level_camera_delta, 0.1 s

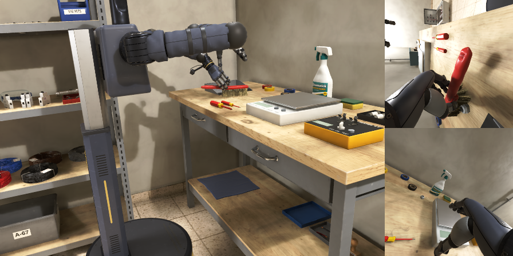R 174 129 1411, 34 94 2, 94 -34 3, 96, tips 15 -12 123, 21 106 124, 4 106 125, -13 107 122, -28 104 102. L 166 292 1761, 60 77 21, -12 -17 98, 30, tips 17 -24 124, 23 -69 126, 5 -68 126, -12 -59 121, -28 -64 109. Camera 1254, -2 29 96, 100 6 0

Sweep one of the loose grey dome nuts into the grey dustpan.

R500500501 L490488570500493500485t504459483i497527490m500515494r500501500l500500500
